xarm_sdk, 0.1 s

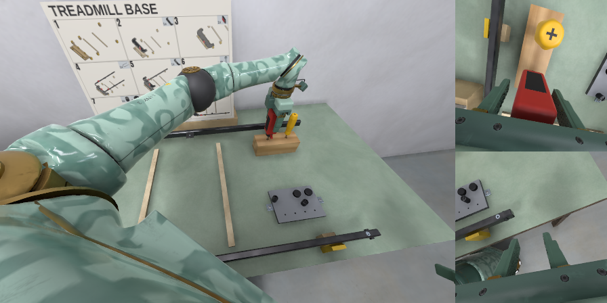R 405 -354 153, 43 25 -87, 51 -86 1, 40. L 641 142 167, 0 1 -100, -75 -66 -1, 70. Base. Head 32 50. Camera 147 41 551, 54 34 -77, 53 -85 0
right.set_servo_cartesian([404.8, -354.3, 153.0, 179.6, -29.7, 30.6])
right.set_gripper_position(311)
left.set_servo_cartesian([640.8, 141.6, 166.7, -179.4, 0.4, -49.0])
left.set_gripper_position(543)
base.move(0.0, 0.0, 0.0)
head.move(32.1, 50.0)

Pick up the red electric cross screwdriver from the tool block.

right.set_servo_cartesian([404.6, -354.3, 153.1, 179.5, -29.7, 30.6])
left.set_servo_cartesian([640.7, 142.0, 164.3, -179.3, 0.3, -49.0])
base.move(0.0, 0.1, 0.0)
head.move(32.0, 50.0)
